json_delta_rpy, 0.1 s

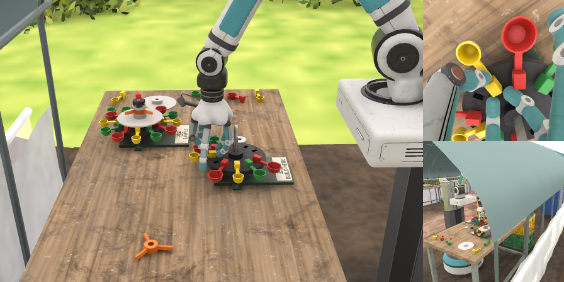R 486 -91 71, 0 -1 -100, -100 -5 0, 25, tips 0 -19 146, 90 -29 145, 12 16 146, -13 17 146, -90 -29 145. Base. Camera 491 1125 722, 0 -89 -46, -100 1 -1

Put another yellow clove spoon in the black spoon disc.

{"arm": {"position": {"x": 0.0, "y": -0.8, "z": 10.7}, "grip": 0.27, "thumb": {"thumb_x": 0.0, "thumb_y": -1.3, "thumb_z": 1.0}, "index": {"index_x": 5.1, "index_y": -1.1, "index_z": -3.1}, "middle": {"middle_x": 0.6, "middle_y": 1.8, "middle_z": -0.1}, "ring": {"ring_x": -1.5, "ring_y": 0.7, "ring_z": -0.1}, "little": {"little_x": -4.3, "little_y": -1.0, "little_z": -2.1}}}
